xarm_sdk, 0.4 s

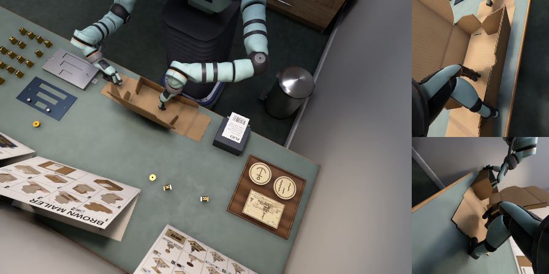R 583 -129 8, 27 20 -94, 8 97 23, 32, tips 12 8 91, 13 70 91, 5 36 63. L 538 140 31, -29 21 -93, -78 52 36, 80, tips 13 6 103, 18 -88 105, 3 -87 105. Base. Camera 977 441 1022, -34 -9 -93, -46 88 8
right.set_servo_cartesian([583.3, -129.4, 7.7, 166.2, 14.3, 171.5])
right.set_gripper_position(336)
right.move_thumb(11.5, 8.5, 91.3)
right.move_index(12.7, 69.5, 91.4)
right.move_middle(5.4, 36.2, 62.6)
left.set_servo_cartesian([538.5, 140.2, 31.1, 159.1, 0.7, -123.7])
left.set_gripper_position(848)
left.move_thumb(13.4, 5.5, 103.0)
left.move_index(17.9, -87.7, 104.7)
left.move_middle(3.2, -87.3, 104.9)
base.move(0.0, 0.0, 0.0)

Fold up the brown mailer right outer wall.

right.set_servo_cartesian([589.1, -127.2, 7.7, 164.8, 17.9, 163.1])
right.set_gripper_position(173)
right.move_thumb(11.8, 12.2, 89.5)
right.move_index(13.2, 69.5, 91.8)
right.move_middle(5.4, 36.3, 63.0)
left.set_servo_cartesian([537.6, 141.2, 18.7, 156.7, -0.1, -124.1])
left.set_gripper_position(850)
left.move_thumb(12.8, 4.7, 103.7)
left.move_index(18.4, -89.6, 103.8)
left.move_middle(4.2, -109.8, 99.7)
base.move(-0.1, 0.0, 0.0)
